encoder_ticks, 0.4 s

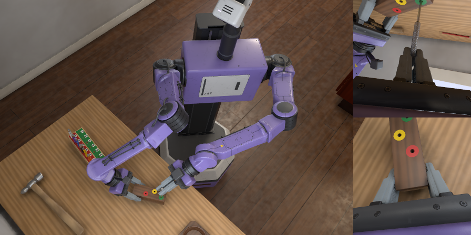R joints 113 -5 -57 91 133 -123 75, 508 -382 24, 23 67 -70, 95 -32 0, 49. L joints 104 -9 78 67 -80 -30 26, 546 -297 145, 36 -78 -52, 91 42 0, 9. Torso joints 666. Camera 904 -348 1280, -50 10 -86, 10 99 6
3335,1987,1401,3088,3558,643,2897,49,3229,1950,2941,2808,1132,1712,2345,9,666

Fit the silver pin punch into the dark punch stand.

3335,1988,1401,3087,3558,643,2898,39,3223,1948,2926,2810,1118,1729,2353,0,666
